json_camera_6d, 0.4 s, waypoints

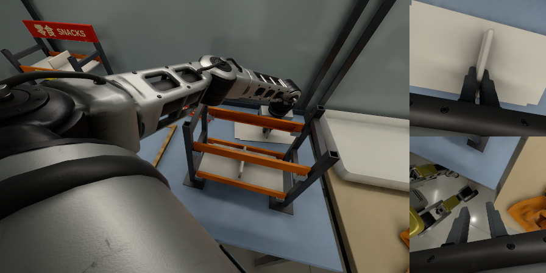R 326 138 207, -22 59 78, 90 -18 39, 28. L 260 -28 690, 2 53 85, 99 8 -7, 8. Base. Head 45 49. Camera 529, 0 -66 -75
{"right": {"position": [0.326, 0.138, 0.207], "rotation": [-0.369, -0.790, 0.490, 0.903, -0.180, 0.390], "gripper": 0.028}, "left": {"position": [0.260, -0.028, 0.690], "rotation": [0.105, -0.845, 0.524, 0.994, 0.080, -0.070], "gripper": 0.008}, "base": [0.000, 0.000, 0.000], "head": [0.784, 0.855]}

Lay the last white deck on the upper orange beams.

{"right": {"position": [0.326, 0.138, 0.207], "rotation": [-0.369, -0.790, 0.490, 0.903, -0.180, 0.390], "gripper": 0.028}, "left": {"position": [0.235, -0.116, 0.573], "rotation": [0.157, -0.832, 0.532, 0.971, 0.032, -0.236], "gripper": 0.001}, "base": [0.000, 0.000, 0.000], "head": [0.784, 0.855]}
